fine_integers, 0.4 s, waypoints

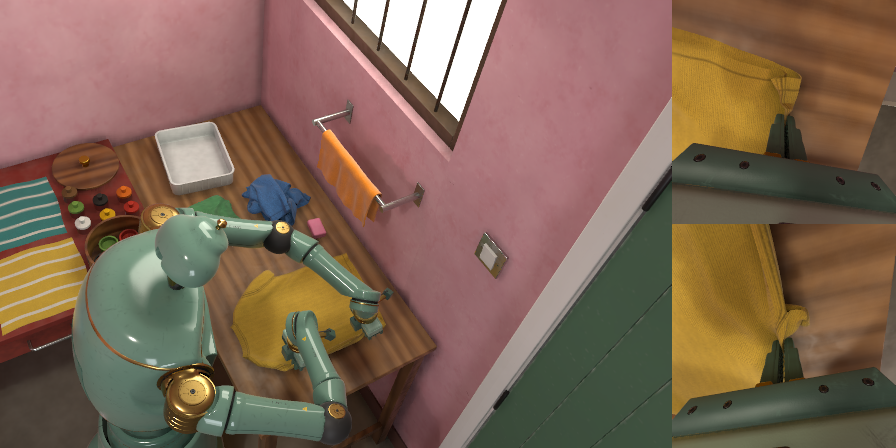R 410 -54 17, 0 1 -100, 22 -98 -1, 4. L 639 -2 16, 21 5 -98, 20 -98 -1, 2. Base. Camera 87 -834 1672, 27 58 -77, 95 -29 12
41010,-5416,1665,-31164,-3488,-73,434,63891,-212,1573,-30781,-3020,-3313,246,0,0,0

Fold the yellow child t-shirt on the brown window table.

40773,-4263,1499,-31173,-3492,-66,69,63706,778,1311,-30793,-3043,-3293,0,1,-6,-1
